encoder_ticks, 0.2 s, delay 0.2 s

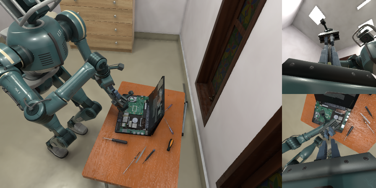R joints 78 18 -62 95 -94 95 20, 447 20 390, 0 35 -94, 81 -55 -21, 14. L joints 22 -2 -22 52 -13 99 -102, 451 48 329, -1 -35 94, -98 19 6, 9. Torso joints 241. Base. Camera 894 -559 1069, -30 64 -71, 88 47 5
2935,2250,1343,3132,978,3134,2277,14,2301,2026,1801,2643,1898,3174,891,9,241,0,0,2048

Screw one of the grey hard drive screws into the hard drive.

2935,2250,1343,3131,978,3134,2277,14,2342,2027,1766,2604,1949,3096,1105,0,241,0,0,2048
